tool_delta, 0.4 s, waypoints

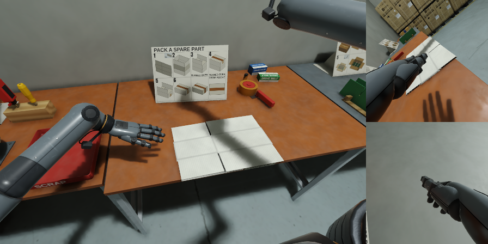R 154 85 641, -19 55 81, -67 -68 30, 0, tips 67 95 79, 27 81 105, 6 85 110, -16 79 106. L -175 530 384, 15 99 3, -97 15 -19, 28, tips 58 -103 74, 33 -143 96, 6 -153 101, -22 -144 97. Base. Head -14 46. Camera 1443, 0 72 70, 100 0 0

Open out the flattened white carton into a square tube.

R520356567558540594500t500500500i500500500m500500500r500500500 L500500500500500500499t500499500i500500501r500500500
